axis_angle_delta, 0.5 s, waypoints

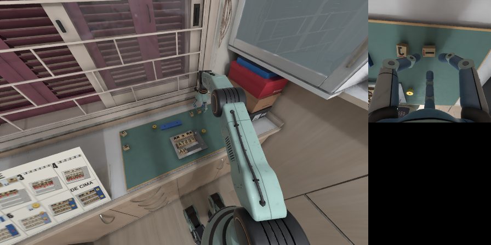R 625 -207 65, 0 0 -100, -43 -90 0, 43, tips 0 -30 147, 25 14 147, -25 15 147. Base. Camera 49 179 685, 60 -26 -75, -40 -92 0

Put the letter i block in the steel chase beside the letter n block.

position: 0.1 0.2 -2.8; rotation: -0.02 -0.04 -1.00 0.5; gripper: 4.7; thumb: 0.0 -0.2 0.0; index: 0.2 0.1 0.0; middle: -0.2 0.1 0.0
base: 0.0 0.0 0.0
